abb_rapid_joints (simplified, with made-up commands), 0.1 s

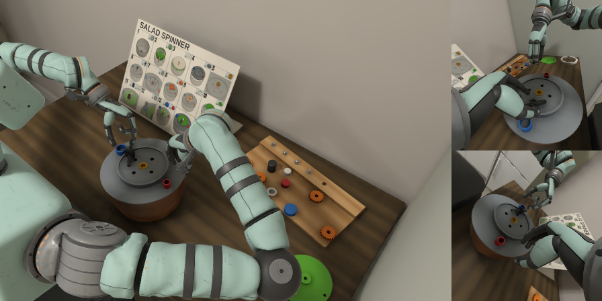R joints 63 70 -31 128 127 -86 14, 396 -139 188, 0 0 -100, 16 99 0, 26, tips 12 20 105, 20 59 105, 5 59 105. L joints 72 67 -51 134 107 -54 63, 359 29 186, -43 -43 -79, -71 70 0, 19, tips 13 -17 105, 13 -61 105, 5 -37 63. Torso joints 187. Base. Camera -8 -572 878, 54 40 -74, 62 -78 3
T_ROB_R: MoveAbsJ [62.6,70.1,-30.6,128.2,127.0,-86.1,13.9], v10, fine, tool0;
T_ROB_R: g_MoveTo 26.4;
T_ROB_R: Set_thumb [12.2,19.7,104.8];
T_ROB_R: Set_index [20.1,58.9,105.4];
T_ROB_R: Set_middle [5.3,58.6,105.1];
T_ROB_L: MoveAbsJ [72.5,67.2,-51.3,133.6,107.3,-54.3,63.0], v10, fine, tool0;
T_ROB_L: g_MoveTo 19.2;
T_ROB_L: Set_thumb [13.0,-17.2,104.6];
T_ROB_L: Set_index [12.9,-61.3,105.3];
T_ROB_L: Set_middle [5.4,-36.8,62.8];
Set_torso [187.4];
Set_base [0.0,0.0,0.0];

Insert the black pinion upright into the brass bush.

T_ROB_R: MoveAbsJ [62.7,70.0,-30.6,128.2,127.1,-86.2,13.8], v10, fine, tool0;
T_ROB_R: g_MoveTo 26.6;
T_ROB_R: Set_thumb [12.3,19.6,104.7];
T_ROB_R: Set_index [20.9,58.3,105.2];
T_ROB_R: Set_middle [5.3,59.0,105.7];
T_ROB_L: MoveAbsJ [71.4,66.4,-51.5,133.5,107.0,-53.3,62.6], v60, fine, tool0;
T_ROB_L: g_MoveTo 19.5;
T_ROB_L: Set_thumb [12.7,-16.3,104.7];
T_ROB_L: Set_index [12.7,-61.1,105.4];
T_ROB_L: Set_middle [5.4,-36.8,63.1];
Set_base [0.0,0.1,0.0];
